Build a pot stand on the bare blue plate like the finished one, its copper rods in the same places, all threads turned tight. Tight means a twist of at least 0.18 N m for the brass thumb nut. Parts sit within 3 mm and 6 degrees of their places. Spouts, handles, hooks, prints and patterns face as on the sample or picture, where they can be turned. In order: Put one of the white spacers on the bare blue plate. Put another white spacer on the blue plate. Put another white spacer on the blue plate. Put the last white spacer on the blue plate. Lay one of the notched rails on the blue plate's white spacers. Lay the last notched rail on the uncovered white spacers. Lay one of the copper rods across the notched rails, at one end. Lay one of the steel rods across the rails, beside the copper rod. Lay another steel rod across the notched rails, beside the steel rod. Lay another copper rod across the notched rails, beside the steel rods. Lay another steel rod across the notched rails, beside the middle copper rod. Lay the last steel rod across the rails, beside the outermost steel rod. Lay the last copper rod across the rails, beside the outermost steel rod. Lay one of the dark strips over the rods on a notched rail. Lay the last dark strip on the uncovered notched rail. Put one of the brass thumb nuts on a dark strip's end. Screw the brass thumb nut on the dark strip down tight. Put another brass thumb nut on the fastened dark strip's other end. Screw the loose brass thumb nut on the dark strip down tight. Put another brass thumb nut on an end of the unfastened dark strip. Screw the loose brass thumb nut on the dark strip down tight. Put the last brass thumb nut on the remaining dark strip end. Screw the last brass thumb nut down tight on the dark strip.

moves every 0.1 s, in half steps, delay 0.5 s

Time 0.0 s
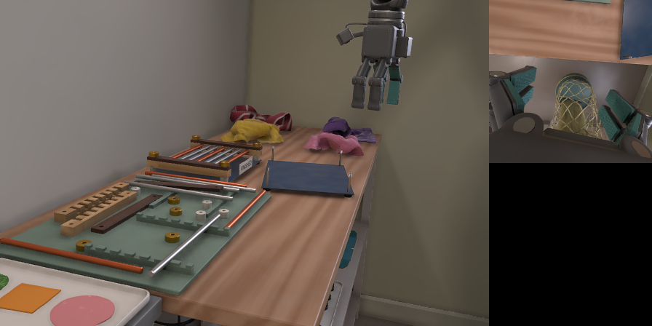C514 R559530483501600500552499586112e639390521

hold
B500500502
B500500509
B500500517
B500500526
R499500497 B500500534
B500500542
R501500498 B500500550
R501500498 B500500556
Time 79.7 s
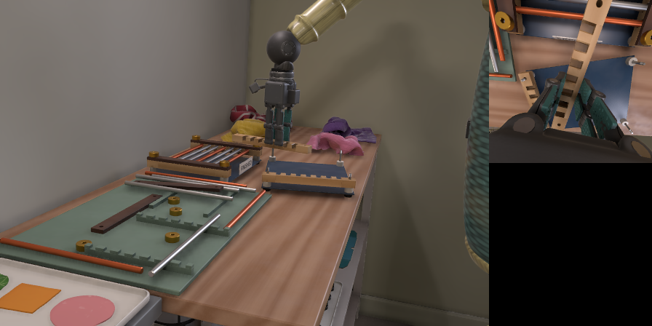C514 R524563576500600500545501590026e619431584

R543510544501482498500
R523510525503490499500
R510508512503496499500
R503504503
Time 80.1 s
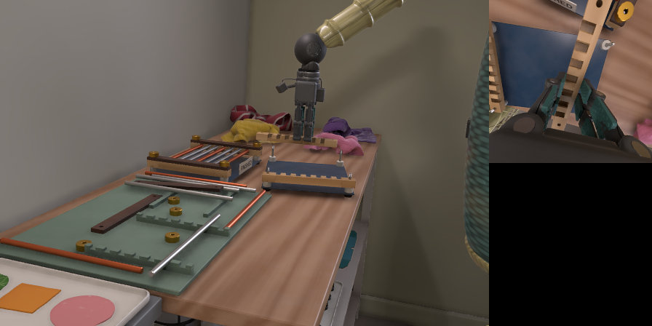C514 R543564594499600500519501598026e643440592

R500502500
hold
hold
hold
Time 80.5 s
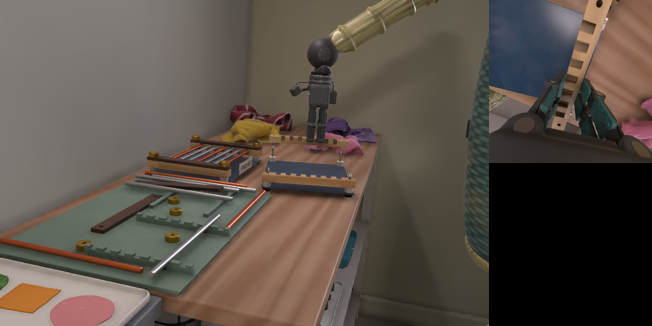C514 R549566601500600500510500600026e650443593

R500500506504500500500
R499502515509500499500
R497504520513500499500
R496504522515500499500e479486492
R498506512511500500500e488494498
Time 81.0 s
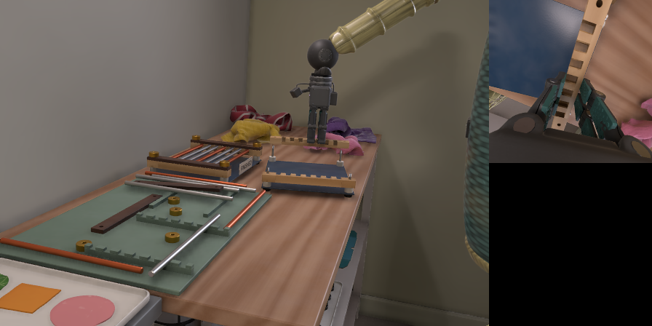C514 R549567601500600500510500600026e650443593

R501510503
R500510500
R499512497
R497512497
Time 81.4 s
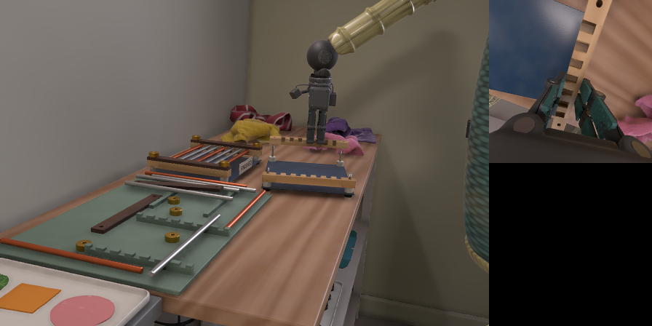C514 R549568605501600507510492599026e646440592

R499512497
R501510498
R503506499498500499500
R502504501491500501500
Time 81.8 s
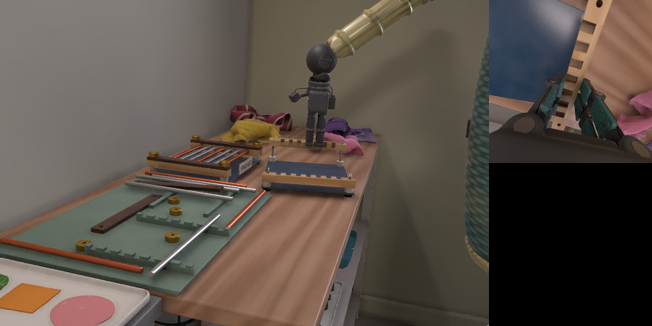C514 R549570606501599511510489599026e644441592

R499502502486500503500
R501502503487500501500
R501502503491500501500
hold
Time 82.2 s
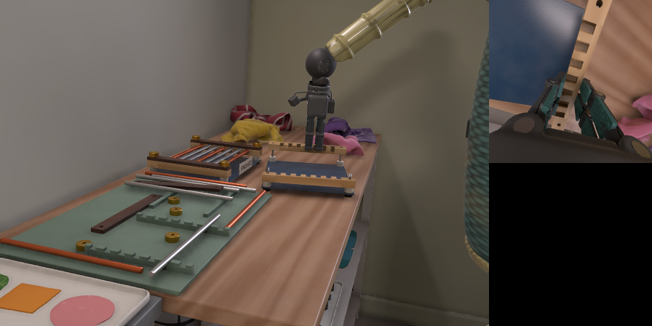C514 R549573606501599511510489599026e643441593

hold
R499498497500500500500
hold
R500498500
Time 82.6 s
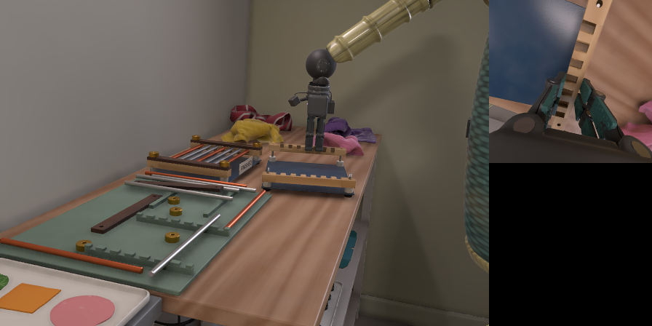C514 R549574607500600501510499599026e647447595

hold
hold
hold
R498510499
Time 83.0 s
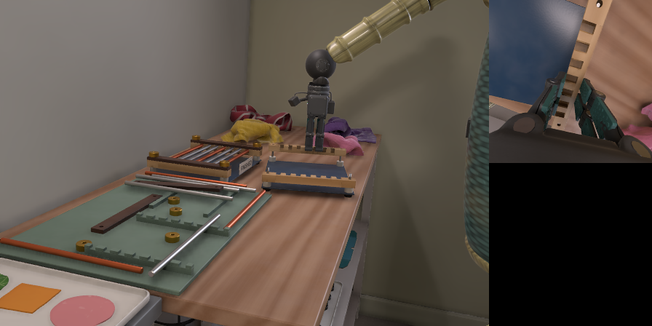C514 R549574607500600500510500599026e647447595

R500518500e493514506
R500520500
R500514500
R500508500
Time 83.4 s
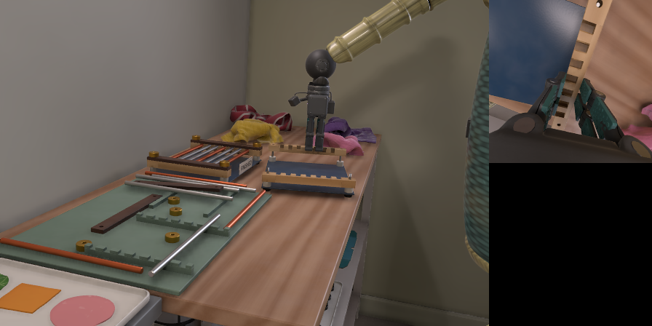C514 R549574607500600500510500599026e647447595

R498504499
hold
hold
hold
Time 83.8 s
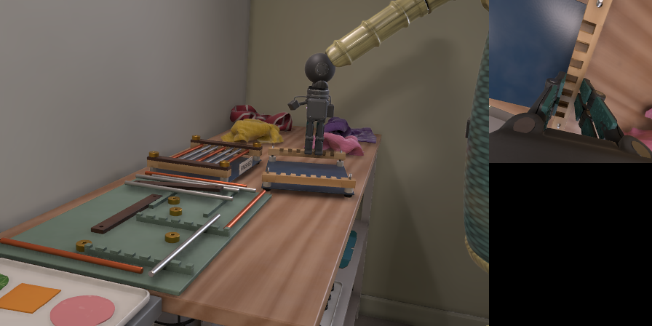C514 R549578607500600500510500599026e646449596

R501500498500500500510
hold
hold
R500498500
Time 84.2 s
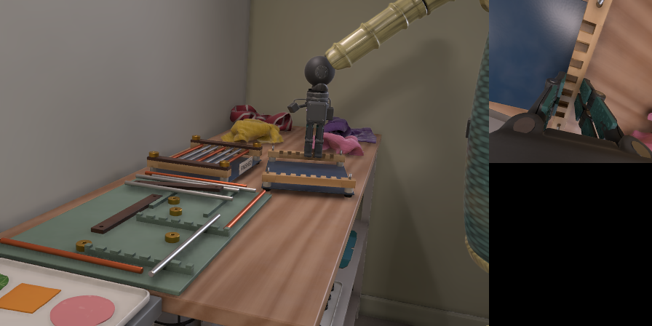C514 R549578607500600500510500599026e645449596

R500486500
R501466498
R493450485500494500500
R481444461500486500500e504478489
R467454434500474500484e487478489
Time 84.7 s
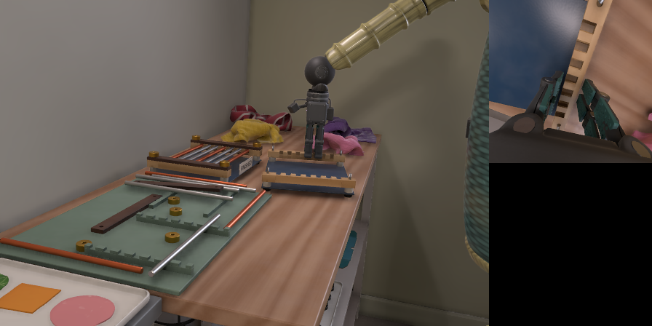C514 R549579607500600500510500599036e645449596

R457474409500464500500e461476490
R449490396501458498500e440478490
R445496390500456500500e430482489
R445500385498454499500e424484487
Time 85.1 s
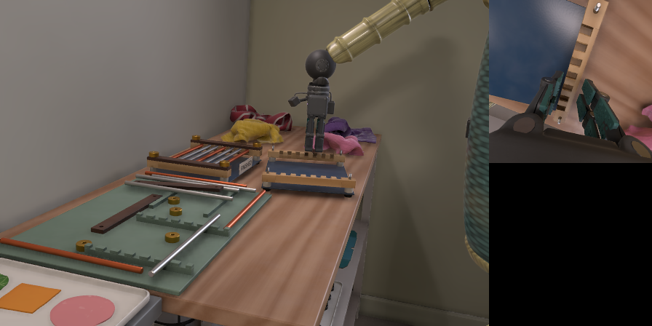C514 R548571605500600500507500600036e647445594

R445500385498454499500e420484485
R445500385499454502500e417486482
R444500387499454502500e416488479
R446500386497454501500e413492476
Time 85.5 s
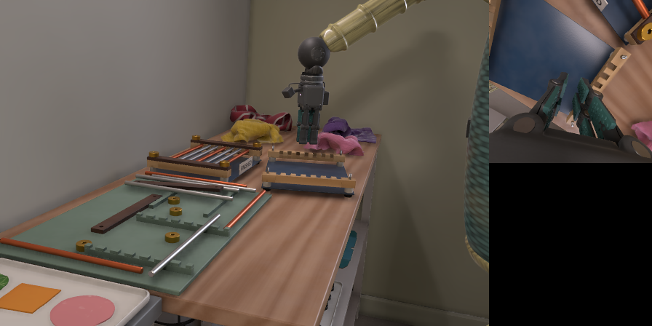C514 R538566585500600501479499598020e636440592

R444500387497454501500e411494471
R444500387497454501500e409496468
R445500385498454499500e408500466
R446504388500456500500e408504461
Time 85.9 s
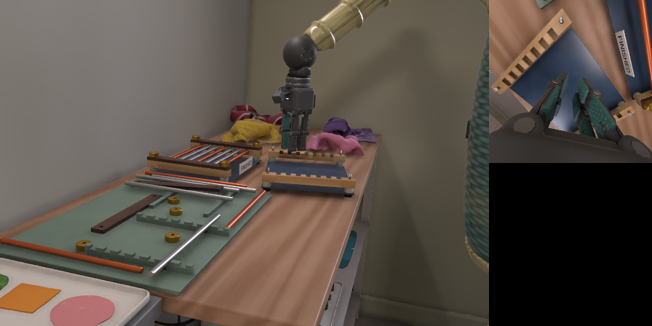C514 R527566560500600501447499585020e617436587

R447512391499458502500e407510459
R455526409497464501500e415518464
R468542437497474501500e429526473
R481544465497484501500e452526486
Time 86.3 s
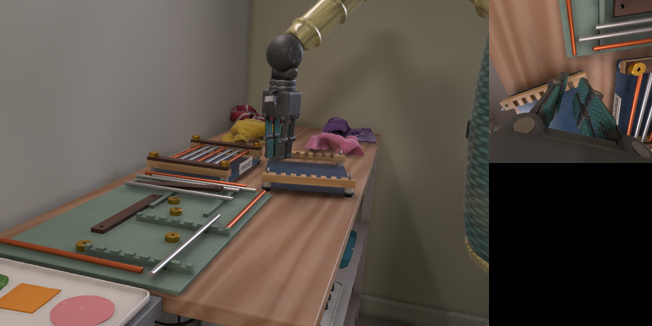C514 R515566535500600501421500561020e596434579

R492532486e474518495
R499518497e491510501
R500508500e499506504
R500504500e499504502
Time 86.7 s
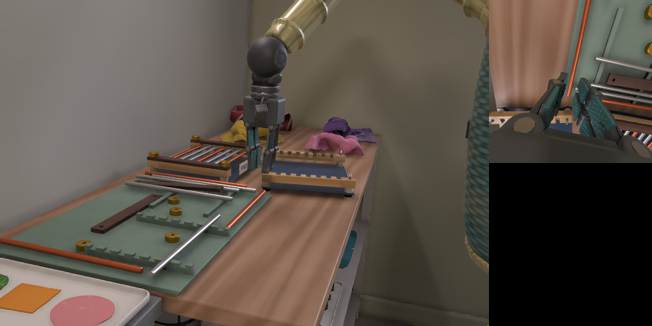C514 R505570513501600501406500535020e577438570

hold
hold
hold
R500510500
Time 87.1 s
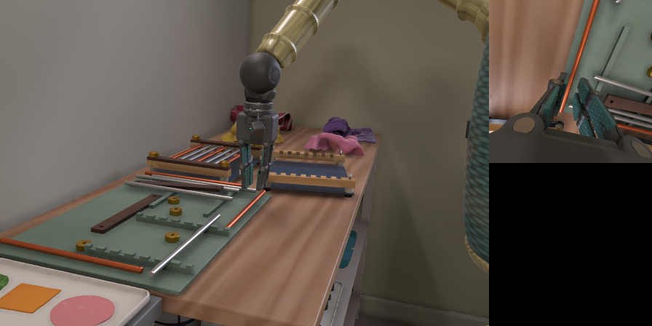C514 R504576510500600500405500531020e573440570

R500522500
R498532499
R498536499e480520497
R500530500e484518498
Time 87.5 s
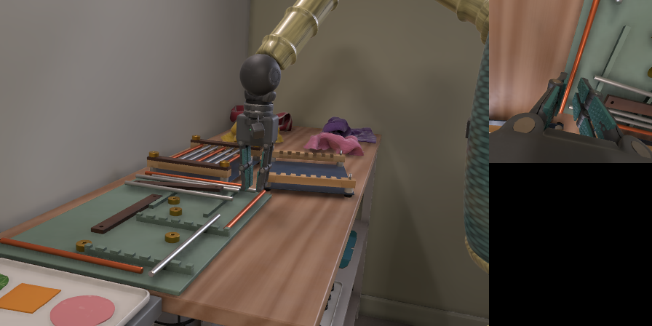C514 R504576510500600500405500531020e573440570

R500518500e490510498
R500508500e496504500
R501504498e497504501
Re500502500
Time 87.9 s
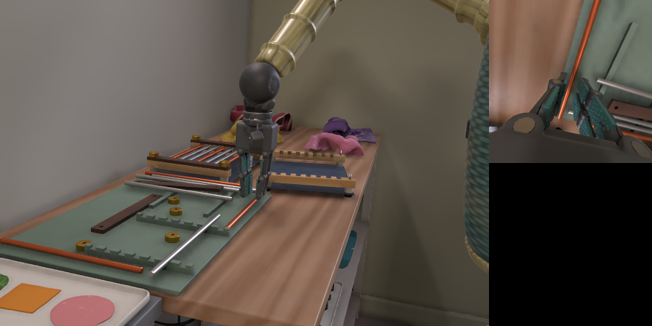C514 R503583510500600500405500531020e570444569

hold
hold
hold
R500500500500500500479
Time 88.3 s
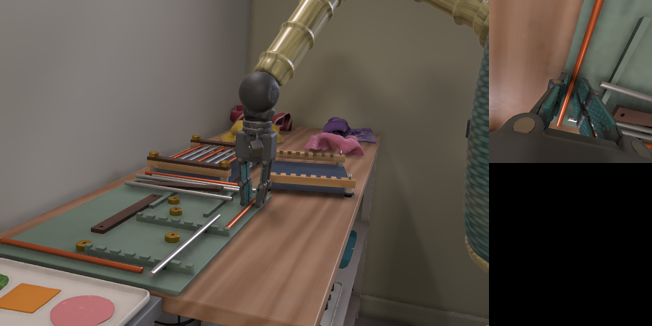C514 R503586510500600500405500531020e568445569

hold
hold
hold
R501488498
R501468498
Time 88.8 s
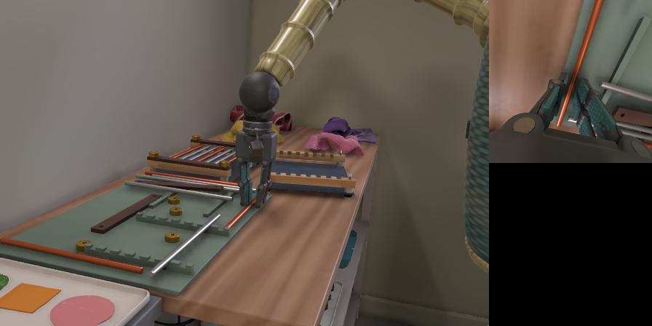C514 R504586510500600500405500531020e568445569

R500444500e530474507
R501426503e541470511
R508428524500498500500e555472518
R516440555500494500500e575482534
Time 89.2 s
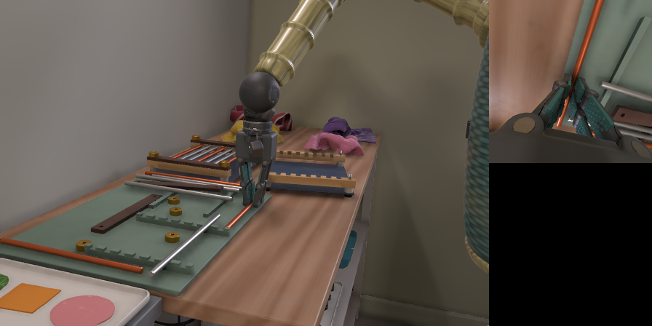C514 R504586510500600500405500531010e569445569

R522458583498494499500e584498549
R527478604498492499500e587512554
R531492612500492500500e585520553
R533500613500492500500e584524549
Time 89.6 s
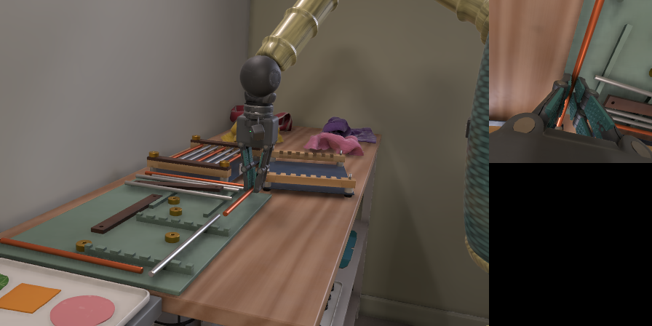C514 R504573511500600500405500531010e577438571

R531500612500492500500e582526543
R530500614502492501500e580528538
R532498614502490501500e577526533
R532498614500490500500e574532532
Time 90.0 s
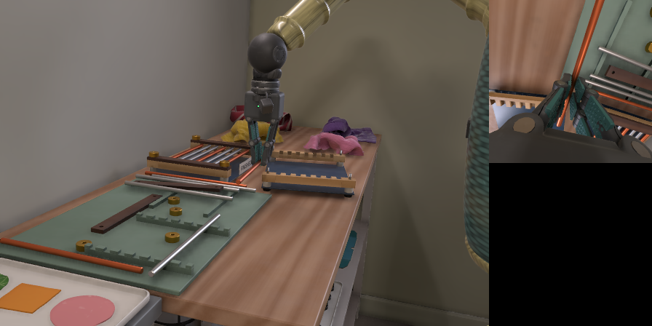C514 R509565531500600500403500525010e596440583

R531500612500492500500e567532527
R528506609500492500500e558530522
R523510592502494501500e545526517
R519518569503496499500e527526514
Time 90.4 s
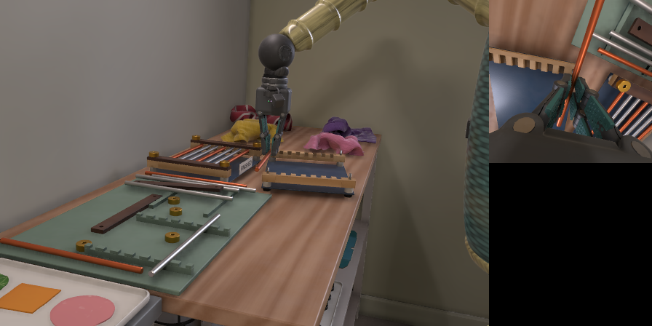C514 R515566556500600500402500519010e615446592

R512520543e512520509
R503518520500498500500e500512504
R500512504e499504502
Re497502501
